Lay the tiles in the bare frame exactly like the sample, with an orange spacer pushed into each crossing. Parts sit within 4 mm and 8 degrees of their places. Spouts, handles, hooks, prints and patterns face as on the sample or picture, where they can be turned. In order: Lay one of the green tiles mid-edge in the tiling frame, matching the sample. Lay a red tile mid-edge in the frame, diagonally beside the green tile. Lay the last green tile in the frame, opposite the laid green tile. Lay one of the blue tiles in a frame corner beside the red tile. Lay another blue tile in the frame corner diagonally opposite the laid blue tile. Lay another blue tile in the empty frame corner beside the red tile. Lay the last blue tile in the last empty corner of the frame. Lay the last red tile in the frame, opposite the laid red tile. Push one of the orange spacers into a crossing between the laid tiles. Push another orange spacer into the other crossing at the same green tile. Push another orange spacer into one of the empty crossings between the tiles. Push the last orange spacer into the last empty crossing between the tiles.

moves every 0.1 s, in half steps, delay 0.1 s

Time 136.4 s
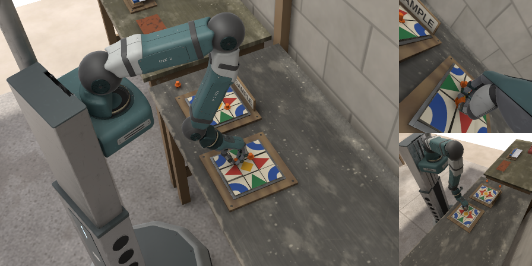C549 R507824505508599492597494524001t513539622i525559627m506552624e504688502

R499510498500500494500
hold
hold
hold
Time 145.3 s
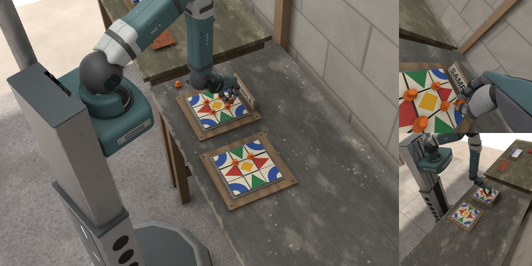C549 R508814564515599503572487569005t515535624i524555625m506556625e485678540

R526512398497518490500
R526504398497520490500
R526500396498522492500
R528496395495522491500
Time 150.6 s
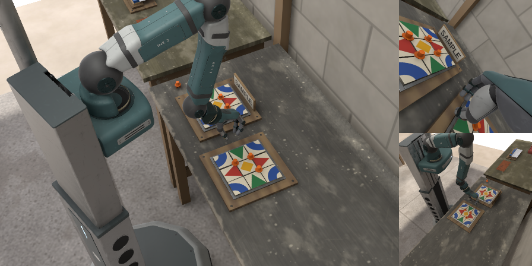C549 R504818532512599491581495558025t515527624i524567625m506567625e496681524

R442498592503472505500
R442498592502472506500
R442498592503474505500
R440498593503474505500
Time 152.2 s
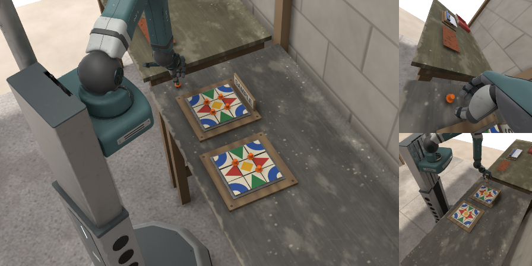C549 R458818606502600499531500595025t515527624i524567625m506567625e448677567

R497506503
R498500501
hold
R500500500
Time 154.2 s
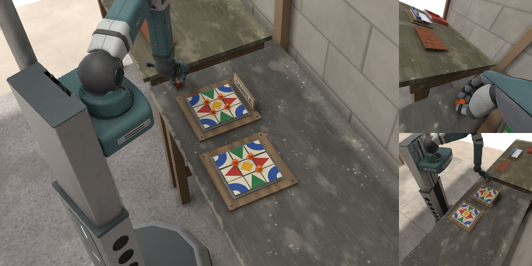C549 R456826610481597514560500580012t515533624i524560625m506560625e449688570

Rm500495500
Rt500501500i500499500m500499500
Rt500505498i499499499m500499499
Rt501509497i499497499m500497498
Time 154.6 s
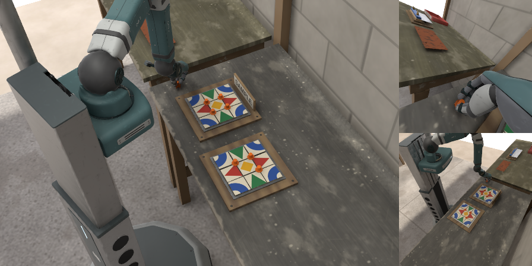C549 R456826610481597514560500580008t515534625i524557626m506558626e449688570

Rt501511496i499495498m500496497
R500500500499498498500m500495498
R500500500497492495500i499494498m500494498
R498500501493484489500
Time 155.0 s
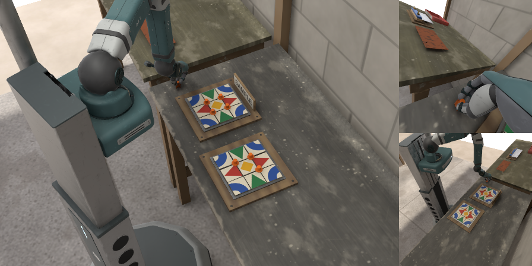C549 R456826610483598513558500582006t516536624i524557625m507558625e449688570

R497502503490476484500
R497502503489468480500
R497502503490464478500
R497502503491464475500
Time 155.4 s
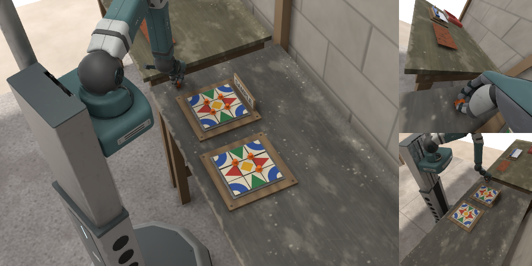C549 R455827610493600504542500591006t516536624i524556625m507557625e448687571

R496502501492464477500
R494500502494466479500
R496500501495474483500
R498498501497484488500
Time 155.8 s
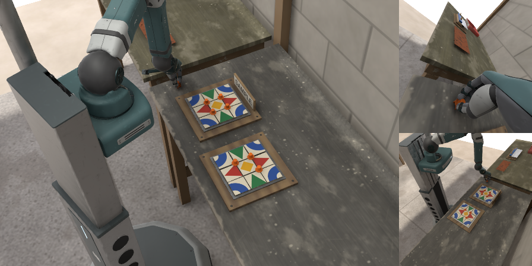C549 R455827610511599499515500599005t516536624i524556625m507557625e446687571

R500488500499496496500t500508498i499497499m499495498
R502476499501506504500
R502468499503516512500t500506498i499498499m499496498
R502468499504524515500
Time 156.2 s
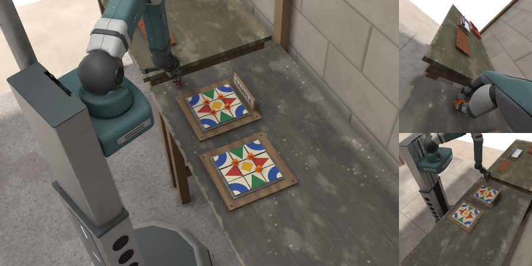C549 R455823610511599499516500599006t516536624i524556625m506557625e445684570

R504476499502522516500
R504484499501516512500
R502492499502508506500
R500496500
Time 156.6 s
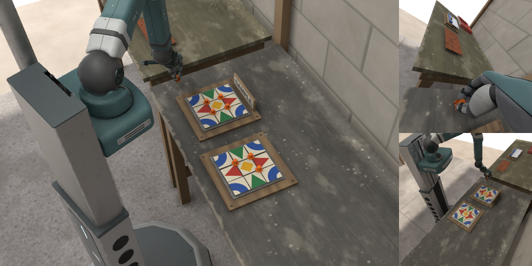C549 R455818610501600500530500595006t516536624i524557625m506557625e446679569

hold
hold
R509500481499502498500
R522500457499504498500
R532498434497508497500
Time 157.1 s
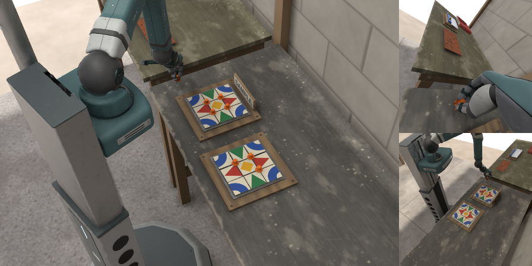C549 R456818608501600500531500595006t516536624i524557625m506557625e447678568

R542498416497510495500
R546498409497510495500
R546498407497512495500
R547498407495514495500t500508498i499496499m500496498
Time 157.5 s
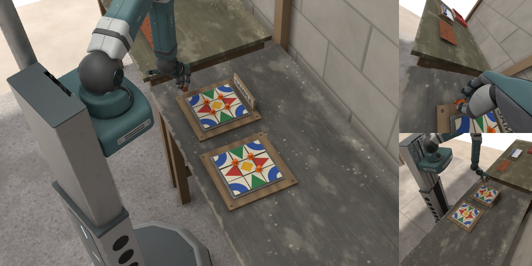C549 R465818589504600498538501592006t516536624i524557625m506557625e458677563

R549498406495516495500t500509498m500495498
R549498406495516495500
R549498406495518495500
R549498406495520495500
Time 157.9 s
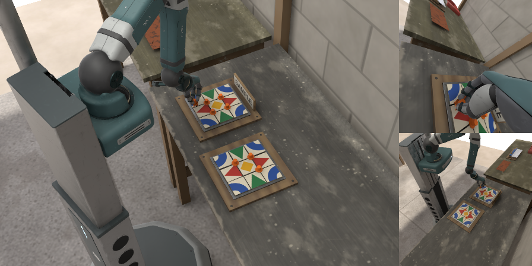C549 R475817569507600493549502587005t516536624i524557625m506557625e470677555

R549498404495522495500t499509497
R549498404495522495500
R549498404495524495500
R549498404493524498500
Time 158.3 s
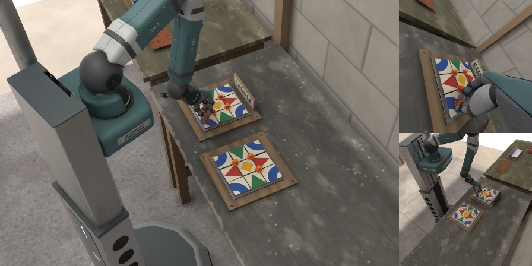C549 R484817552509599490561503579005t515537624i524557625m506557625e480677546

R549498404493526498500
R549498404493526498500
R549498404493526498500
R549494404493526498500
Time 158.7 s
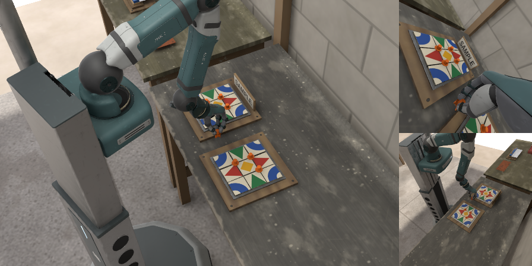C549 R495816529507598483576505564005t515537624i524557625m506557625e494677524

R549490404493526498500
R549488404494524500500
R547490405494524500500
R546498407494522500500
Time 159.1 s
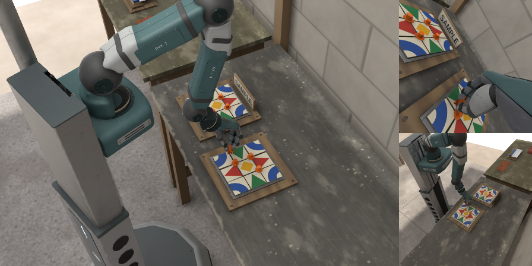C549 R506814509504597478587507548005t515537624i524556625m506557625e498673505

R542510416494518500500
R528526443496512499500
R511532472
R504522491498502501500t500507498
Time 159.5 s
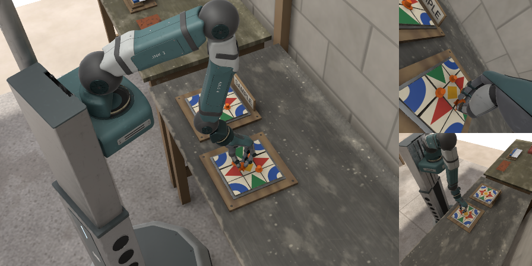C549 R512817495502597474592509538005t515537624i524556625m506557625e500675495

Rt500506498i500497499m500495498
hold
Ri500498499
R500500500
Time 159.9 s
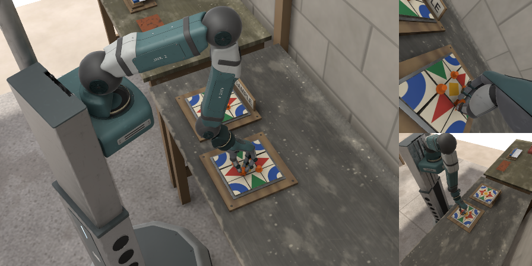C549 R513820494501596474592509537006t515536624i524556625m506557625e501678494

R500504500
R499506498
R499506498
R500506500
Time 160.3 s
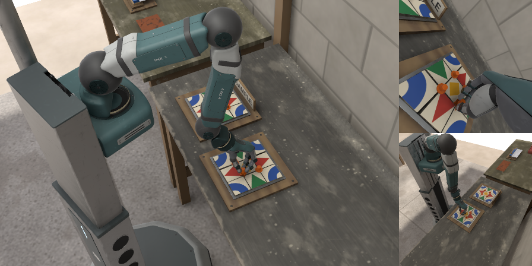C549 R513820494501596474592509537006t515536624i524556625m506557625e502679494

R500506500499500498500
R498508499501500496500t501507498
R497510497500500492500t501509497i499497499m500494497
R495512497501500487500
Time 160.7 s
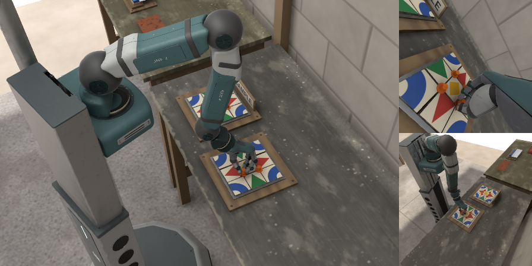C549 R513821493503596474593507537005t514536624i524556625m506557625e502681493

R495514495500502485500
R492518494500502484500t503509498
R492522494500502485500i499496499m500494497
R493524496500502492500
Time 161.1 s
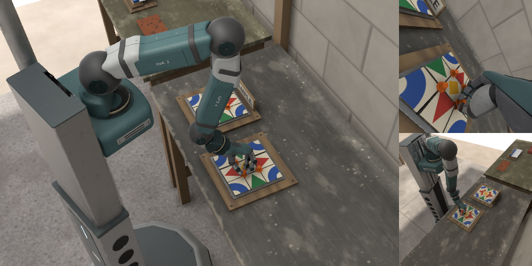C549 R513822492515595474593495536005t513538623i524556625m506560626e504688493

R497522497499500496500
R499508496499500498500t500508497
Rt501508497
hold
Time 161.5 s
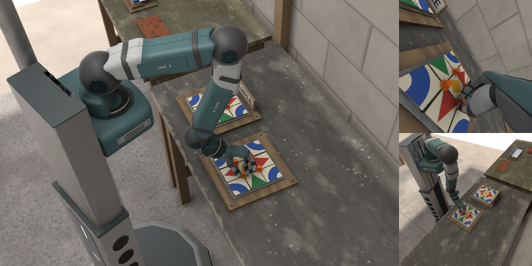C549 R512824492518595474593492535005t515538624i524557625m506559626e505691492

Rt501507498i499496499m500494498
R501510496t500505498m500495498
Rt500504499i499497499
R500512494t500503499i499498499m500496498
Rt500502500i499499500m500497499
